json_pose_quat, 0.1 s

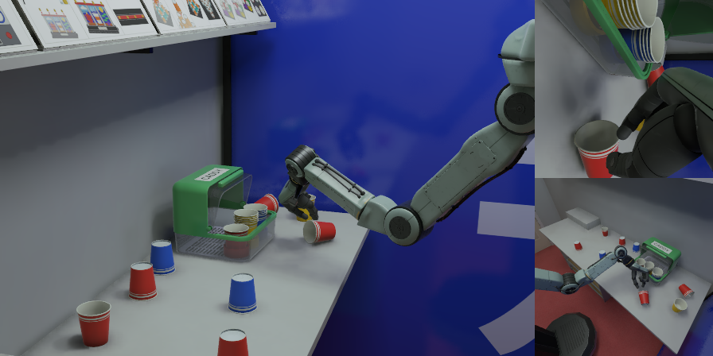R 707 -230 101, -30 -59 -75, 95 -26 -18, 9, tips 20 36 148, 21 75 150, 8 52 89, -13 48 79. Base. Camera -158 1530 742, 48 -84 -26, -87 -50 1
{"arm": {"position": [0.707, -0.230, 0.101], "rotation": [0.144, 0.724, 0.591, -0.325], "gripper": 0.009, "thumb": [0.020, 0.036, 0.148], "index": [0.021, 0.075, 0.150], "middle": [0.008, 0.052, 0.089], "ring": [-0.013, 0.048, 0.079]}, "base": [0.000, 0.000, 0.000]}

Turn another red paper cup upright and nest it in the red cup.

{"arm": {"position": [0.712, -0.218, 0.078], "rotation": [0.197, 0.666, 0.581, -0.424], "gripper": 0.008, "thumb": [0.020, 0.036, 0.149], "index": [0.021, 0.076, 0.150], "middle": [0.007, 0.052, 0.089]}}
